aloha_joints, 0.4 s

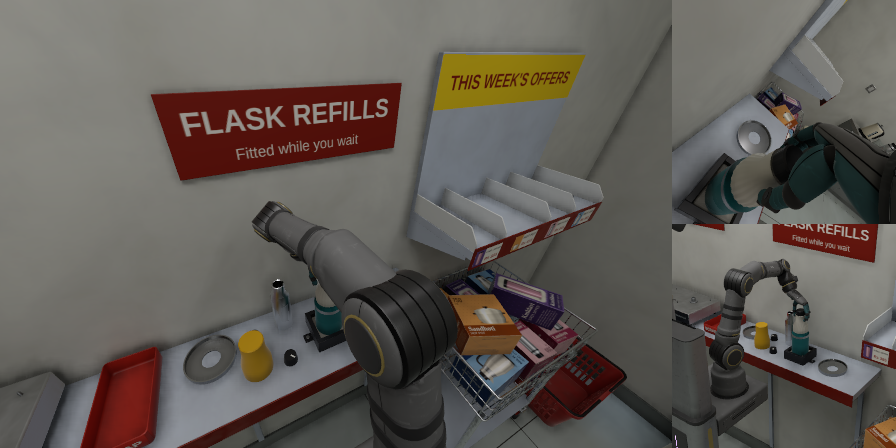R joints 13 11 21 94 -39 89 113, 441 -65 201, 0 0 -100, -16 -99 0, 50, tips 12 8 105, 18 70 105, 3 70 105. Torso joints 520. Base. Camera 20 120 653, 75 -37 -54, -44 -90 0
[0.227, 0.185, 0.374, 1.647, -0.675, 1.559, 1.967, 0.62, 0.012, 0.008, 0.105, 0.018, 0.070, 0.105, 0.003, 0.070, 0.105, 0.520, 0.000, 0.000, 0.000]

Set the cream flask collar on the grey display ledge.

[0.228, 0.184, 0.375, 1.648, -0.675, 1.558, 1.966, 0.47, 0.012, 0.014, 0.105, 0.018, 0.063, 0.105, 0.003, 0.063, 0.105, 0.520, 0.000, 0.000, 0.000]
